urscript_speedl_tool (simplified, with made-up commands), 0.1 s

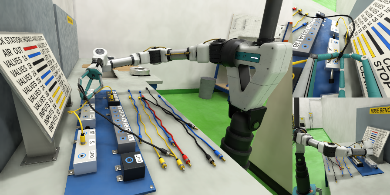R -260 266 671, -4 53 -85, -100 2 5, 6, tips 0 -15 198, 5 6 196, -4 6 196. Base. Camera 354, 2 35 94, 100 -6 0

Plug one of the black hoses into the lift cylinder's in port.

speedl(in_tool([-0.018, 0.004, 0.009, 0.00, 0.00, 0.00]), a=5)
rq_move(218)
set_thumb([0.000, 0.000, 0.000])
set_index([0.000, 0.000, 0.000])
set_middle([0.000, 0.000, 0.000])
set_base([0.000, 0.000, 0.00])
